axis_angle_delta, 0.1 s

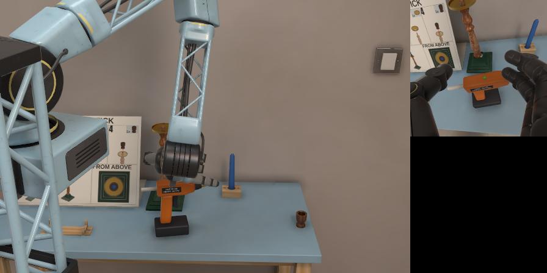R 529 -107 239, 78 41 -48, 34 -91 -22, 81, tips 0 -55 176, 30 49 178, 0 49 178, -30 123 158. Camera -658 -627 878, 87 31 -39, 34 -94 0

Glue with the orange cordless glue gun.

position: -2.0 -0.6 -3.4; rotation: -0.06 -0.99 0.09 5.6; gripper: 7.9; thumb: 0.0 0.1 0.0; index: 0.0 -0.1 0.0; middle: 0.0 -0.1 0.0; ring: 0.0 0.1 -0.2
